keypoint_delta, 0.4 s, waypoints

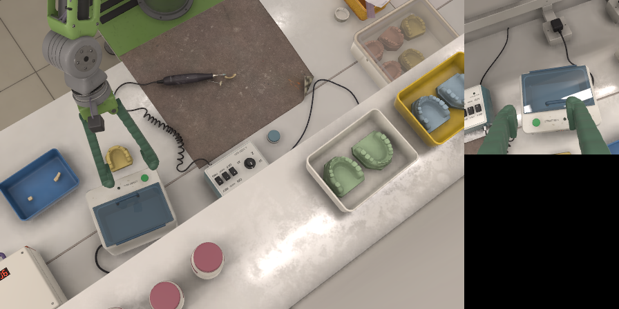R -154 1114 328, 22 90 -39, -91 5 -41, 78. Camera 1356, 6 95 31, 100 -6 0

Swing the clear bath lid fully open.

R482510489493500489491492491
